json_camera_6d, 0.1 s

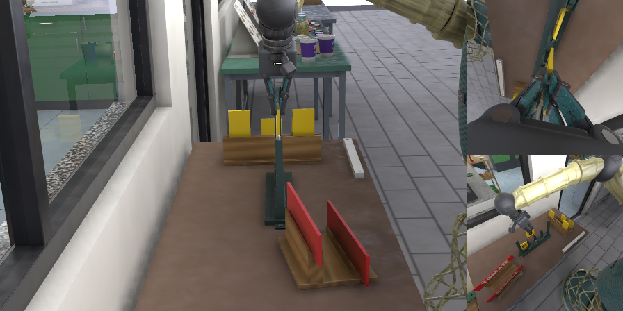R 99 -118 1512, 5 80 60, -100 2 4, 5. Camera 611, -4 -95 -31
{"arm": {"position": [0.099, -0.118, 1.512], "rotation": [-0.022, 0.598, -0.801, -0.999, 0.024, 0.045], "gripper": 0.005}}

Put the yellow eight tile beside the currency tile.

{"arm": {"position": [0.100, -0.109, 1.512], "rotation": [-0.027, 0.596, -0.802, -0.999, 0.021, 0.050], "gripper": 0.000}}
